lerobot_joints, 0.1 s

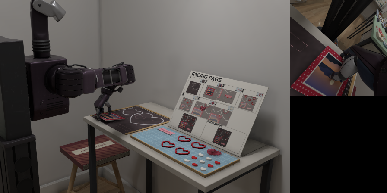R joints 87 -7 -106 65 117 -81 -108, 427 125 20, 24 -2 -97, -97 9 -24, 32, tips 13 10 104, 13 72 106, 5 37 63, -8 34 55, -18 33 50. Torso joints 597. Base. Camera -481 -1122 564, 67 69 -27, 72 -69 1
{"j1.pos": 87.0, "j2.pos": -6.8, "j3.pos": -105.9, "j4.pos": 65.1, "j5.pos": 116.6, "j6.pos": -80.7, "j7.pos": -108.0, "grip.pos": 40, "thumb_x.pos": 13.1, "thumb_y.pos": 9.6, "thumb_z.pos": 104.4, "index_x.pos": 12.5, "index_y.pos": 71.9, "index_z.pos": 105.5, "middle_x.pos": 5.2, "middle_y.pos": 36.7, "middle_z.pos": 62.6, "ring_x.pos": -8.4, "ring_y.pos": 34.1, "ring_z.pos": 55.4, "little_x.pos": -17.9, "little_y.pos": 32.6, "little_z.pos": 49.9, "t1.pos": 596.9, "forward.pos": 0.0, "left.pos": 0.0, "turn_left.pos": 0.0}

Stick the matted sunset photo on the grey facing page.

{"j1.pos": 87.0, "j2.pos": -7.0, "j3.pos": -105.9, "j4.pos": 64.4, "j5.pos": 116.5, "j6.pos": -81.1, "j7.pos": -108.4, "grip.pos": 72, "thumb_x.pos": 13.1, "thumb_y.pos": -10.4, "thumb_z.pos": 103.4, "index_x.pos": 14.5, "index_y.pos": 92.8, "index_z.pos": 102.5, "middle_x.pos": 5.2, "middle_y.pos": 36.9, "middle_z.pos": 62.1, "ring_x.pos": -8.4, "ring_y.pos": 34.1, "ring_z.pos": 55.6, "little_x.pos": -17.7, "little_y.pos": 32.5, "little_z.pos": 49.8, "t1.pos": 596.8, "forward.pos": 0.0, "left.pos": 0.0, "turn_left.pos": 0.0}
